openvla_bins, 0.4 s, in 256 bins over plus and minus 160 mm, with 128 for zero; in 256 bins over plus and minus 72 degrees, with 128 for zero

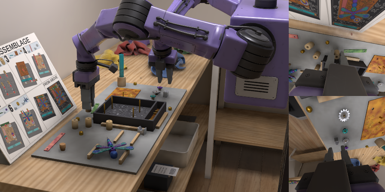R 77 -63 1581, 10 74 67, -95 -12 28, 27. L -187 27 1423, -2 93 36, 29 -34 89, 19. Base. Camera 597, 1 -93 -36

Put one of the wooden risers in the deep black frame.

128 128 128 128 128 128 73 154 110 111 128 128 128 38 128 128 128
